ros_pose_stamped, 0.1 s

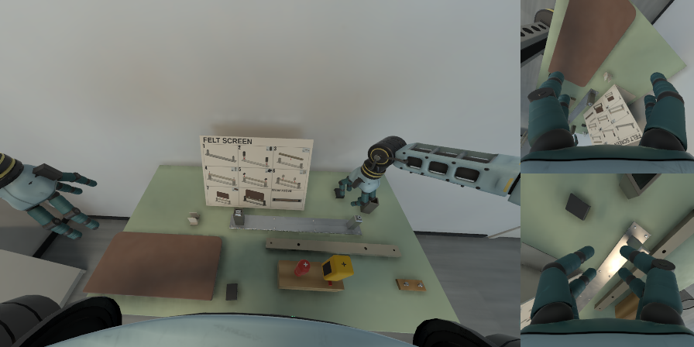R 479 -310 137, 0 1 -100, -83 -56 -1, 33, tips 18 -25 131, 19 25 131, -19 25 131, -19 -25 131. L 302 429 312, 11 -15 -98, 82 58 0, 112, tips 19 66 131, 19 -66 131, -19 -66 131, -19 66 131. Base. Camera 128 5 678, 63 3 -78, 5 -100 0
right_pose: {position: {x: 0.4786, y: -0.3097, z: 0.1367}, orientation: {x: -0.883, y: 0.469, z: 0.002, w: 0.004}}
right_gripper: {position: 0.0333}
right_thumb: {thumb_x: 0.0181, thumb_y: -0.0248, thumb_z: 0.1312}
right_index: {index_x: 0.0186, index_y: 0.0247, index_z: 0.1309}
right_middle: {middle_x: -0.0186, middle_y: 0.0247, middle_z: 0.1311}
right_ring: {ring_x: -0.0186, ring_y: -0.0246, ring_z: 0.1310}
left_pose: {position: {x: 0.3016, y: 0.4293, z: 0.3121}, orientation: {x: 0.457, y: 0.885, z: -0.041, w: 0.080}}
left_gripper: {position: 0.1117}
left_thumb: {thumb_x: 0.0186, thumb_y: 0.0661, thumb_z: 0.1310}
left_index: {index_x: 0.0186, index_y: -0.0661, index_z: 0.1311}
left_middle: {middle_x: -0.0186, middle_y: -0.0661, middle_z: 0.1310}
left_ring: {ring_x: -0.0186, ring_y: 0.0661, ring_z: 0.1310}
base: {forward: 0.0000, left: 0.0000, turn_left: 0.000}

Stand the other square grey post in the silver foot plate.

right_pose: {position: {x: 0.4894, y: -0.3827, z: 0.1321}, orientation: {x: -0.875, y: 0.485, z: 0.001, w: 0.000}}
right_gripper: {position: 0.0328}
right_thumb: {thumb_x: 0.0181, thumb_y: -0.0247, thumb_z: 0.1312}
right_index: {index_x: 0.0186, index_y: 0.0244, index_z: 0.1305}
right_middle: {middle_x: -0.0186, middle_y: 0.0250, middle_z: 0.1312}
right_ring: {ring_x: -0.0186, ring_y: -0.0245, ring_z: 0.1308}
left_pose: {position: {x: 0.3016, y: 0.4290, z: 0.3122}, orientation: {x: 0.457, y: 0.885, z: -0.040, w: 0.081}}
base: {forward: -0.0001, left: -0.0001, turn_left: 0.000}
